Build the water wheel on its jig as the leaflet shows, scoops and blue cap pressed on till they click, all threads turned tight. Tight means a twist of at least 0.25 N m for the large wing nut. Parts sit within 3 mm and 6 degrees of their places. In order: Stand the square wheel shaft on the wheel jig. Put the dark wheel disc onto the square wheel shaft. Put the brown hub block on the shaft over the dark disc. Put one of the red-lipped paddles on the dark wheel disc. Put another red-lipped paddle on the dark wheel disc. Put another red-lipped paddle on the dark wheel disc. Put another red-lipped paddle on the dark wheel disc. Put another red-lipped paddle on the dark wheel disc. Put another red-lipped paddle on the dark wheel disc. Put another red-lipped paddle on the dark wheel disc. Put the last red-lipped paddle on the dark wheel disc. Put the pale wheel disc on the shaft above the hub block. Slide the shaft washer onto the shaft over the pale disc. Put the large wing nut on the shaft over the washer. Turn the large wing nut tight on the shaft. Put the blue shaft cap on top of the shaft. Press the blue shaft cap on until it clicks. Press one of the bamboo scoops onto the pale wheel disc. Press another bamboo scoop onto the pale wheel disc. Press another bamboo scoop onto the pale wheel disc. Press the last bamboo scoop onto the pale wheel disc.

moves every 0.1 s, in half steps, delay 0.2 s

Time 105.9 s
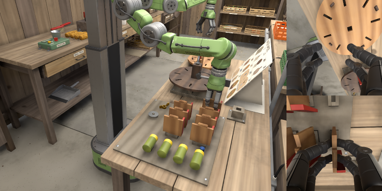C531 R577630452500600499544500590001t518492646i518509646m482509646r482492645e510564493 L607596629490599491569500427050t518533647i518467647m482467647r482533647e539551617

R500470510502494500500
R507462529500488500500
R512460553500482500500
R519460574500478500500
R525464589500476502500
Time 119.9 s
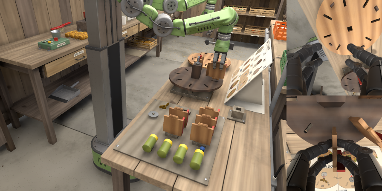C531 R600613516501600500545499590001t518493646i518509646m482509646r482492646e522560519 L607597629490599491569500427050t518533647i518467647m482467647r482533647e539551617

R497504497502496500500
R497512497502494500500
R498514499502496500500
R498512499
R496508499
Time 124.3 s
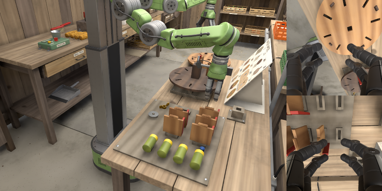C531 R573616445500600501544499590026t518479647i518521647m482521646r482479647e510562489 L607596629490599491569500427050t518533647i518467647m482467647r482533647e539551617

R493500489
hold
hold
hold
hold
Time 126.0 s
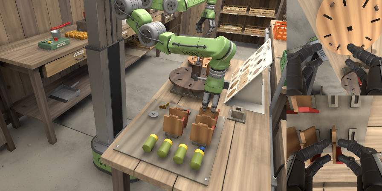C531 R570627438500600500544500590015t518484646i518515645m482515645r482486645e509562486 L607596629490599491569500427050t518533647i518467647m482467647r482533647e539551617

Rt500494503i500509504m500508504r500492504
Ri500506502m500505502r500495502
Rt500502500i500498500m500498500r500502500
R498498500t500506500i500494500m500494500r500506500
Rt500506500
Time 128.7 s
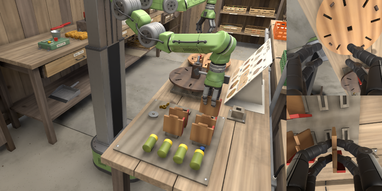C531 R572621445500600500554500584001t518492645i518509646m482509646r482492646e508564490 L607596629490599491569500427050t518533647i518467647m482467647r482533647e539551617

R521478600502534501500
R521482600502534501500
R521484598502532500500
R520488600500534500500
R519490598500534500500
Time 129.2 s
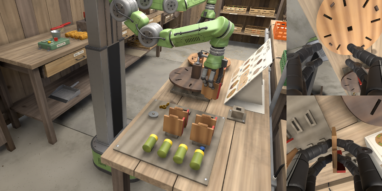C531 R578614471500600500577500564001t518492645i518509646m482509646r482492646e508567502 L607596629490599491569500427050t518533647i518467647m482467647r482533647e539551617

R518494592502530500500
R515498583502526500500
R511500563502520500500
R506502542502514500500
R503500520502508500500
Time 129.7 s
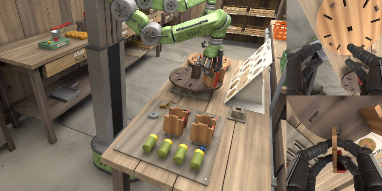C531 R583612499500600500593500537001t518492645i518509646m482509646r482492646e510569513 L607597629490599491569500427050t518533647i518467647m482467647r482533647e540551617

hold
hold
hold
hold
hold
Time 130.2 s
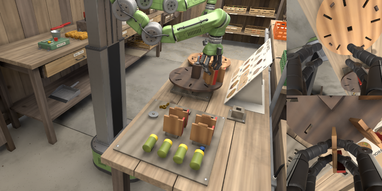C531 R584613503500600500595500532001t518492645i518509646m482509646r482492646e510569514 L607596629490599491569500427050t518533647i518467647m482467647r482533647e539551617

R497498497
hold
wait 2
R496506499500498498500
R494514499499498496500
R494516501
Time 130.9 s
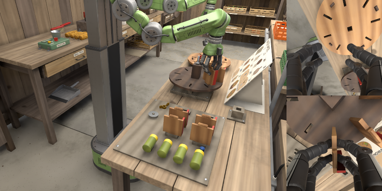C531 R584613502501600500594499533001t518492645i518509646m482509646r482492646e510569514 L607596629490599491569500427050t518533647i518467647m482467647r482533647e539551617

R496510501
R498510499
R498510499
R498510499
R498508499
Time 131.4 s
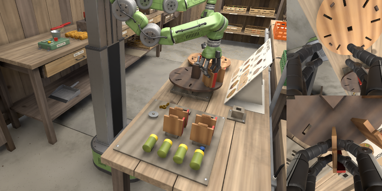C531 R584617502502600500594498533001t518492645i518509646m482509646r482492646e508571514 L607596629490599491569500427050t518533647i518467647m482467647r482533647e540551617

hold
R498502499
hold
hold
Rt500523487i500466478m500465476r500534477
Rt500508496i500487494m500486494r500513494
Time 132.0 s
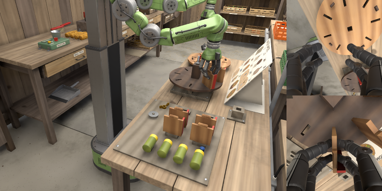C531 R584619502502600500594498533002t518492646i518509646m482509646r482492646e508571514 L607596629490599491569500427050t518533647i518467647m482467647r482533647e540551617

Rt500499500i500500501m500500501r500500501
Rt500499500i500501500m500501500r500499500
Rt500499500i500501500m500501500r500499500
Rt500499499i500502499m500502499r500499499
Rt500495499i500505499m500506499r500494499
Rt500493500i500506499m500507499r500493499
Rt500495501i500505500m500505500r500495500
Ri500502501
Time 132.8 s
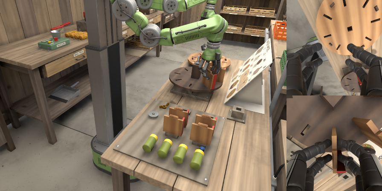C531 R584619502502600500594498533012t518486645i518514646m482514646r482486646e508571514 L607597629490599491569500427050t518533647i518467647m482467647r482533647e540551617

R496494501
R496482501
R498468499
R498454499500498500500
R497446497t500496500i500504500m500503500r500496500
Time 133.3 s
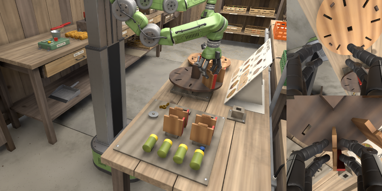C531 R584616503502600500594498533019t518483646i518517646m482518646r482483646e508571514 L607596629490599491569500427050t518533647i518467647m482467647r482533647e539551617

R491454490500496500500
R481470480500490502500
R468480458500484502500
R455488439500480500500
R444498427500476500500
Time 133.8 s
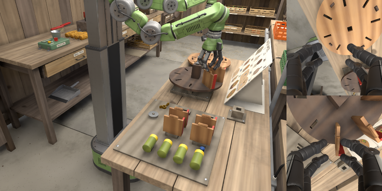C531 R582606499502600500592498539026t518479646i518521647m482520646r482479646e509568513 L607597629490599491569500427050t518533647i518467647m482467647r482533647e540551617

R438506418500474502500
R437510416500474502500
R439514418498472500500
R439516418498472500500
R439518418499472502500
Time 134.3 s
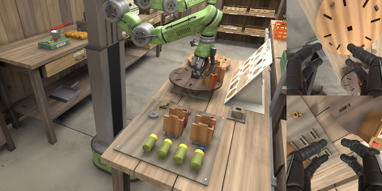C531 R567606478502600501581498559027t518479646i518521647m482521646r482479646e500569507 L607596629490599491569500427050t518533647i518467647m482467647r482533647e540551617

R437520416499472502500
R438522418498474500500
R439524418498474500500
R440524420498472500500
R444522427498474500500
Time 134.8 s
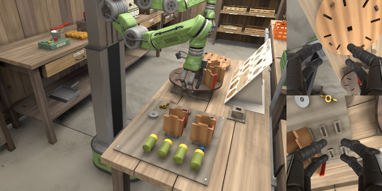C531 R551612456501600501563499578027t518479646i518521647m482521646r482479646e491570501 L607596629490599491569500427050t518533647i518467647m482467647r482533647e540551617

R450520436498478500500
R461516450498484500500
R473512465498488500500
R486504483
R495500497
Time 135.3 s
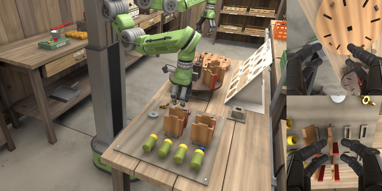C531 R538618438501600500546499589027t518479646i518521647m482521646r482479646e487571495 L607596629490599491569500427050t518533647i518467647m482467647r482533647e540551617

hold
hold
hold
hold
hold
hold
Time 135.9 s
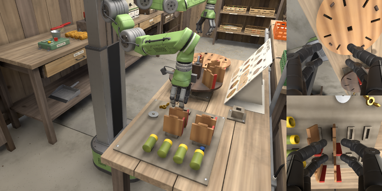C531 R537618437500600500545500590027t518479646i518521647m482521646r482479646e487571494 L607596629490599491569500427050t518533647i518467647m482467647r482533647e540551617

hold
R499514502t500504500i500495500m500496500r500504500
R499532502
R498542500t500504500r500504500
R498544500t500506498i500491497m500491497r500509497
R498542500t500501500i500499500m500499500r500501500
R496534501t500504499i500494498m500494498r500506498
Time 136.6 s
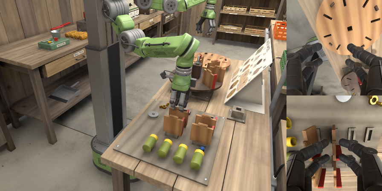C531 R537624437500600500545500590018t518483646i518517647m482517646r482482646e487573495 L607596629490599491569500427050t518533647i518467647m482467647r482533647e540551617

R496520501t500498502i500504502m500503502r500497502
Rt500498501i500503501
R498498500500500500500i500504501
Rt500503500i500498500m500498500r500502500
Rt500505500i500495500m500495500r500505500
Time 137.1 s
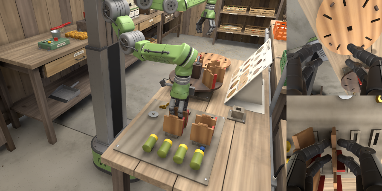C531 R537632437500600500545500590014t518484647i518515646m482514646r482485646e486574495 L607596629490599491569500427050t518533647i518467647m482467647r482533647e540551617

Rt500505500m500495500
Rt500505500i500495500m500495500r500505500
Rt500505500i500495500m500495500r500505500
Rt500501499i500498499m500498499r500502499
Rt500512493i500481490m500480490r500519490
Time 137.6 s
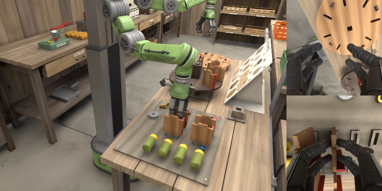C531 R537632437500600500544500590006t518489647i518511647m482511647r482489647e486574495 L607596629490599491569500427050t518533647i518467647m482467647r482533647e540551617

Rt500524485i500465477m500465476r500535477
Rt500531479i500457467m500456466r500543467
Ri500458468m500458467
hold
Rt500529481r500541469
hold
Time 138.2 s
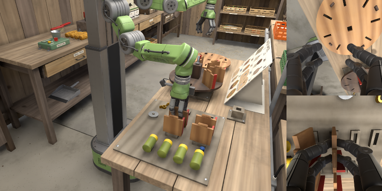C531 R537632437500600500544500590001t518492645i518509645m482509646r482492645e486574495 L607596629490599491569500427050t518533647i518467647m482467647r482533647e540551617

R498498500
R498490500
R498482500
R498480500
R498478500500498500500
R499476502500494500500
R501472506500490500500
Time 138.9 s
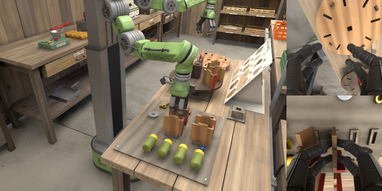C531 R537629437500600500545500590001t518492645i518509645m482509646r482491645e486574495 L607596629490599491569500427050t518533647i518467647m482467647r482533647e540551617

R503464514500480500500
R506454523500472500500
R507454539500468500500
R512458551502466500500
R514464558502464501500
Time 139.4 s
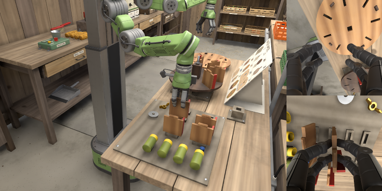C531 R538620440500600500531500595001t518492645i518509645m482509646r482491645e486572496 L607596629490599491569500427050t518533647i518467647m482467647r482533647e540551617

R514470560500464502500
R515474562500464500500
R515478564502464500500
R515480564502464500500
R515484564502464500500
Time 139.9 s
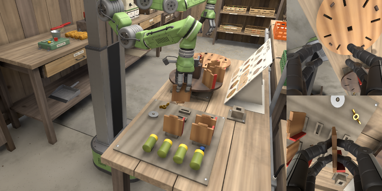C531 R542611455500600500498500600001t518492645i518509645m482509646r482491645e485569503 L607596629490599491569500427050t518533647i518467647m482467647r482533647e540551617

R515486564502466500500
R516486566500466500500
R516488566500464500500
R516490566502464500500
R516492566502464500500
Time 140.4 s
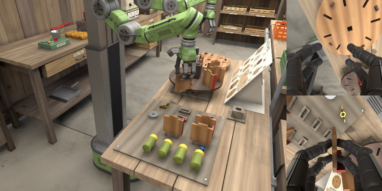C531 R547606473500600500465500594001t518492645i518509645m482509646r482491645e483567510 L607596629490599491569500427050t518533647i518467647m482467647r482533647e540551617

R516492566502464500500
R515492564502464500500
R515492564500464500500
R514496567500466500500
R514496567502466500500
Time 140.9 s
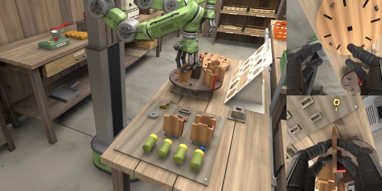C531 R552604491500600500436500577001t518492645i518509645m482509646r482491645e482566515 L607596629490599491569500427050t518533647i518467647m482467647r482533647e540551617

R514496567502464500500e505484513 Le502502500
R516496566502464500500
R516498566502464500500
R514500567502464500500
R514498567500464500500
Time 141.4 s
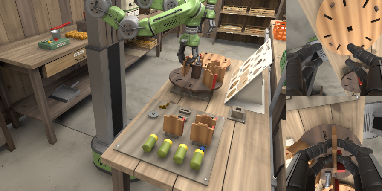C531 R556603510499600500414500551001t518492645i518509645m482509646r482491645e483563519 L607596629490599491569500427050t518533647i518467647m482467647r482533647e540551617

R516498566500464500500
R513502565502466500500
R513502565502466500500
R513506565502464500500
R513506565501464498500
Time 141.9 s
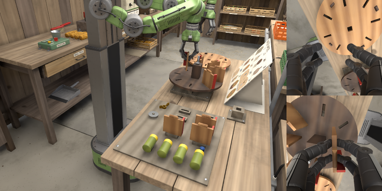C531 R561604528499600500402499520001t518492645i518509645m482508646r482491645e487562523 L607596629490599491569500427050t518533647i518467647m482467647r482533647e540551617

R513510565501464498500
R513514565502464500500
R511520557502468500500
R509524547502472500500
R503526530502478500500
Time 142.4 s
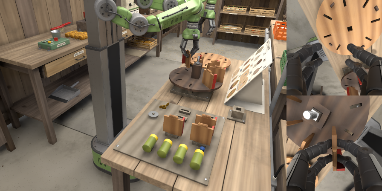C531 R565607546499600500401499485001t518492645i518509645m482508646r482491645e493562528 L607596629490599491569500427050t518533647i518467647m482467647r482533647e540551617

R499522513500484498500
R499512502500492498500
hold
R496498499502500500500
hold
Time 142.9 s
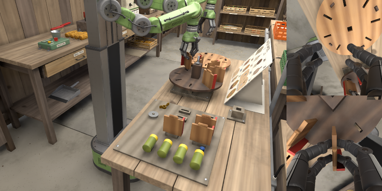C531 R567613554499600499405499468001t518492645i518509645m482508646r482491645e495563531 L607596629490599491569500427050t518533647i518467647m482467647r482533647e540551617

R498498499
R500502498502500501500
R498508500503498503500
R498510500
R498510500
